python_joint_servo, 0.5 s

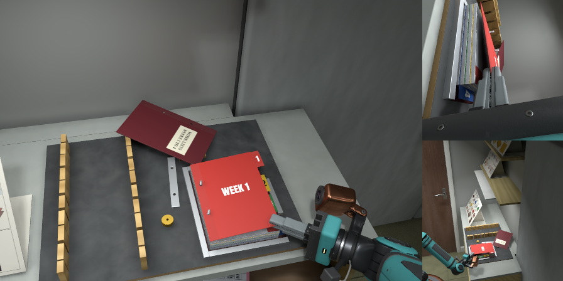R joints 68 -6 140 96 76 -48, 438 -349 862, 98 14 -10, 9 7 99, 0. Base. Camera 294 137 1572, 38 -59 -71, -81 -58 5
arm.servo_j([1.179, -0.101, 2.444, 1.674, 1.325, -0.832])
arm.gripper.move(0.000)
base.move(0.000, 0.000, 0.000)

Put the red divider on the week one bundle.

arm.servo_j([1.181, -0.088, 2.452, 1.692, 1.344, -0.843])
